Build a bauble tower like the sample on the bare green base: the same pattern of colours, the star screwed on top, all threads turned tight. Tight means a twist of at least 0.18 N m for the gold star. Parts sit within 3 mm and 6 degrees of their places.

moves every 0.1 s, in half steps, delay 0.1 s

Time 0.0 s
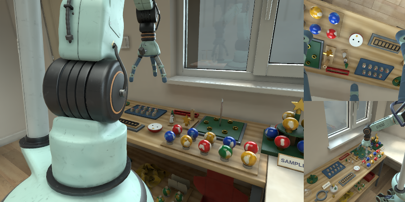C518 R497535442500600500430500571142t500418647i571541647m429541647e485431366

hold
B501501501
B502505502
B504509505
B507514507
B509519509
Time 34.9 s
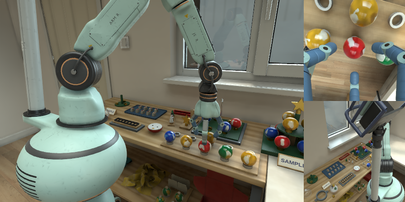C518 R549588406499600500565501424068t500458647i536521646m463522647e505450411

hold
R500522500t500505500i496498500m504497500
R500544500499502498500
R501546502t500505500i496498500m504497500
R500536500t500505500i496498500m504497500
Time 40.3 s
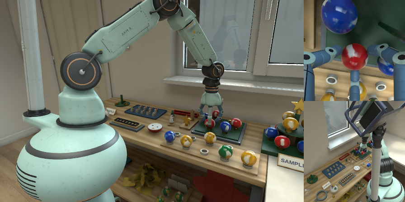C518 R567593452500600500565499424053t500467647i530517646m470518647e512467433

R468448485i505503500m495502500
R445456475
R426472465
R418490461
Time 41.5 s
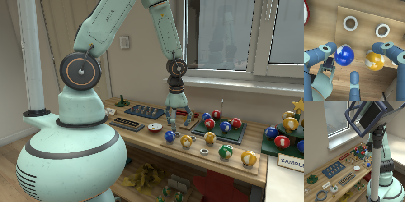C518 R522587430500600500564500423068t500458647i536521646m464521647e491443425

R467504483
R483502492
hold
hold
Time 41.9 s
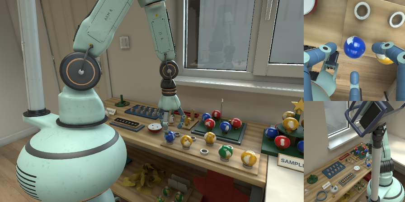C518 R516588427500600500564500423068t500458647i536521646m464521647e490442424

hold
R503522501t500505500i496497500m504497500
R503544501501498502500
R501544502t500505500m504497500
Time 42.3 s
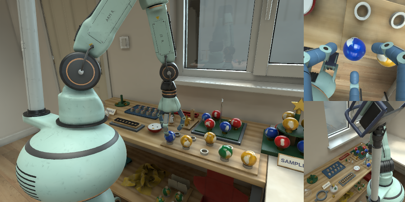C518 R516591427500600500564500423064t500460647i535520646m465520647e492444425

R500534500500500500500t500505500i496498500m505498500
R499518498t500505500i496498500m505498500
Rt500505500i496498500m505498500
R500500500t500505500i496498500m504497500
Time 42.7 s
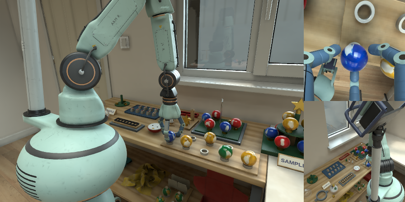C518 R516598427499600500565501424052t500466647i530517646m471517647e498450427

Rt500505500i496498500m504497500
Rt500501500i496498500m500499500
Ri499499500
Rt500506498i494496498m507496497
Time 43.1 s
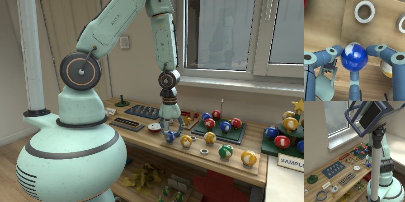C518 R516597427499600500565501424047t500468647i527516647m472516647e498450427

Rt500512496i489493496m514492495
R500498500t500516494i484490493m519489492
R500482500500498500500
R504462499500494500500t500514495i484491493m517489493
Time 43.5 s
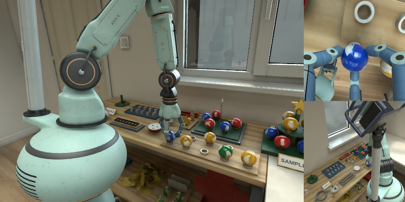C518 R516597427499600500565501424044t500470646i526515646m474516646e498449427

R519446489500478500500
R540438478500462500500
R564438474500452500500
R579440474500448500500
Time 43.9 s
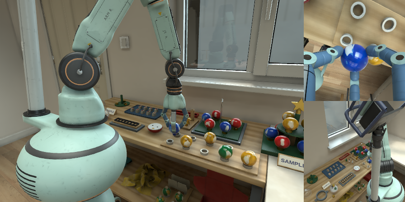C518 R522585424499600500579501439044t500470646i526515646m474516646e491442422

R588444480499446498500
R596446489499444498500
R595452499498444501500
R597456508498444501500
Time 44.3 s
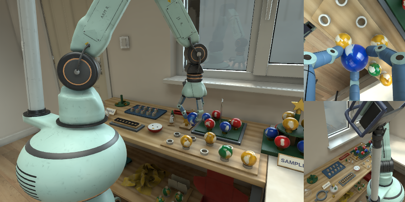C518 R542572421500600500597500477044t500470646i526515646m474516646e489440417

R598460517500446500500
R599464525502444499500
R598470538501444497500
R594478548499444498500
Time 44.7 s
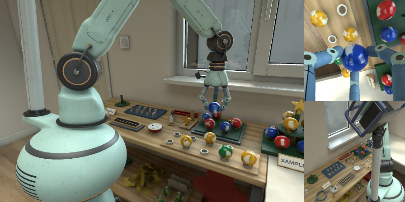C518 R564563425499600500598501520044t500470646i526515646m474516646e497445417

R589488558500444500500
R586498568502444499500
R577512576502448499500
R568524580501458497500
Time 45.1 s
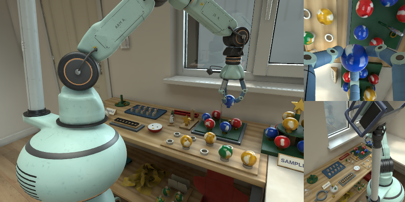C518 R583562439499600499581501559044t500470646i526515646m474516646e508456421

R557540582501476497500
R547552581502492499500
R536566579
R526576572
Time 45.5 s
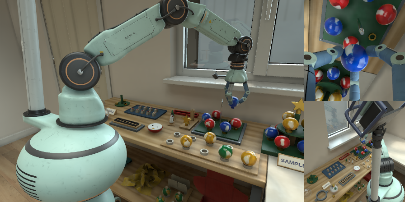C518 R595571456499600499570502571044t500470646i526515646m474516646e518474430

R518578555
R511572538
R508558523
R506542513
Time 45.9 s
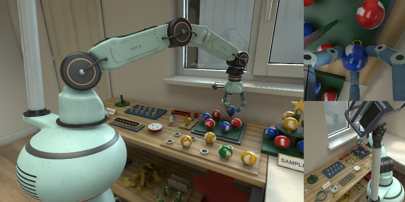C518 R598587467499600499571501571044t500470646i526515646m474516646e524492436

R503522505
R500506500
hold
hold
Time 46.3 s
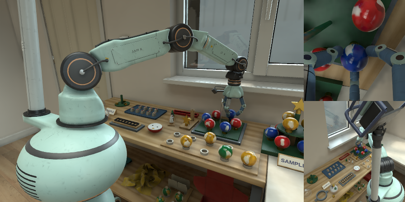C518 R599591468499600500571501571044t500470646i526515646m474516646e525497437

hold
R500504500
R500508500
R500510500
R500510500
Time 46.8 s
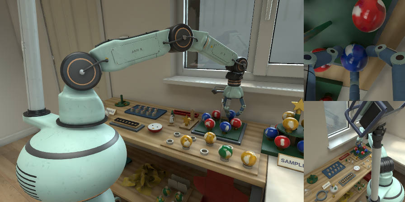C518 R599592468499600500571501571044t500470646i526515646m474516646e525498437

R500510500
R500510500i483491493m516488493
R500508500
R500506500
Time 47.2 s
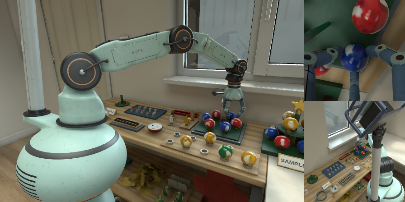C518 R599595468499600500571501571044t500470646i526515646m474515646e525499437

R500504500
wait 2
Rt500510497i488493495m513492495
R500498500t500503499i496498499m504497499
R500496500t500499500i501501500m499500500
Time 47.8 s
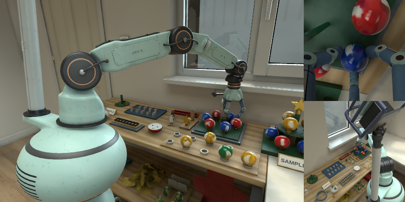C518 R599596468499600500571500571044t500470646i526516646m473515646e525499437

R500494500t500497500i503502500m497501500
R500482500t500495500i504502500m496502500
R500468500t500494500i505502500m496503500
R497446499t500496500
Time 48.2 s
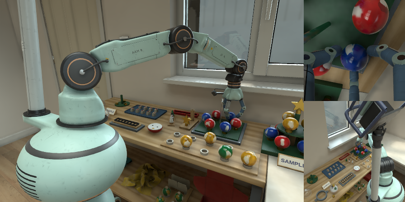C518 R599593468499600500571500571050t500467647i528517646m471516647e525498437

R494426499m499501500
R491410497
R483406497
R474402498
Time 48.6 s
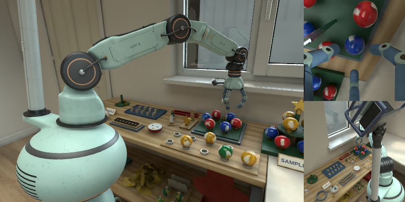C518 R598578468500600500571500571058t500463647i532519646m468518647e522487436

R466404499498498501500
R448416501
R434430506
R420456513
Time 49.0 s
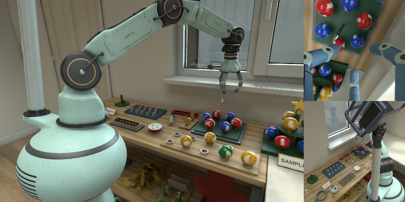C518 R590558468500600500570500571058t500463647i532519646m468518647e513470435

R411488521
R411518528500500500500
R417540534
R426556537
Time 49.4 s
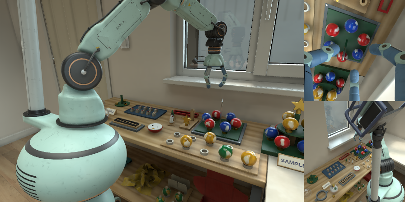C518 R571554472500600500570500571058t500463647i532519646m468518647e500455435

R433566537
R443574538
R451576538
R460574534
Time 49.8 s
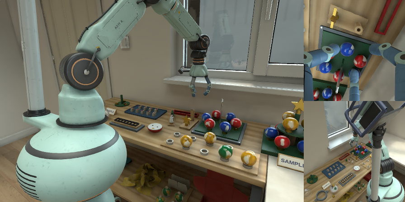C518 R556568480500600499570500571058t500463647i532519646m468518647e496455441

R473566528
R483552518
R491538508
R495520503
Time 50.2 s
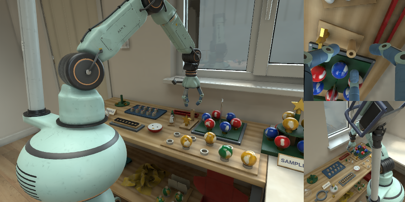C518 R549582486500600499570501571058t500463647i532519646m468518647e498461447

hold
hold
hold
R507494496t500505500i496498500m504498500
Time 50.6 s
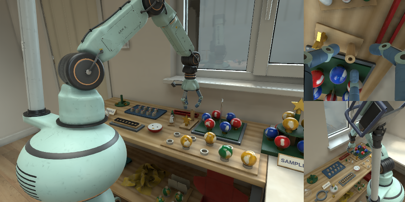C518 R549585487500600500570500571058t500463647i532519646m468518647e498463448

R512492489
R516498484t500505500i496498500m504498500
R516504484500502500500t500503500i496498500m503498500
R511506491t500504499i496497499m505497499
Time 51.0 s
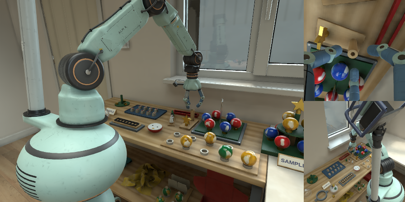C518 R551584484500600500570500571049t500468647i528517646m472516647e499463447

Rt500501500i498499500m502499500
R500500500t500505499i495497499m506497498
Rt500499501i500500501m499500501
R500502500t500504501i497498501m503498501
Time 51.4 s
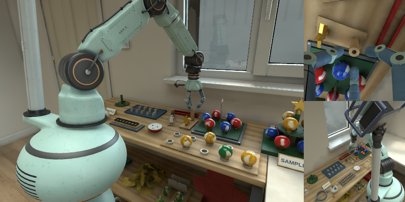C518 R552585483500600500571500571040t500472646i524514646m476514646e500463446

R500516500t500504501i497498501m502499501
R499532498t500505500m504498500
R497534499t500506500i495497500m505497500
R498526501t500506500i495497500m505497500
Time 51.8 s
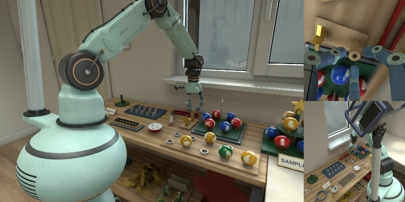C518 R552589483500600500571500571033t500476647i522512647m478513647e501465447

R500514500t500506500i495497500m505497500
Rt500506500i495497500m505497500
Rt500506500i495497500m505497500
Rt500506500i495497500m505497500
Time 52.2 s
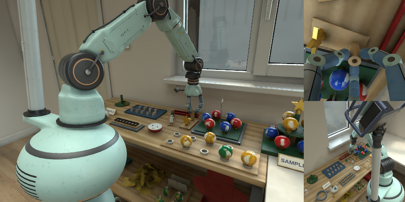C518 R552592483500600500571500571020t500483647i516509647m484509647e502467448

Rt500502499i498499499m502499499
Rt500506497i492496496m508495496
Rt500510494i486492492m514492492
Rt500514493i483490490m518490489
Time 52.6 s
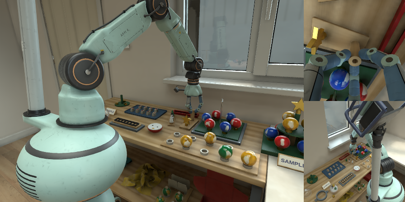C518 R552592483500600500571500571017t500485647i514508647m485509647e502467448

Rt500513493
hold
R500498500i484492491
R500482500t500512494m516490490
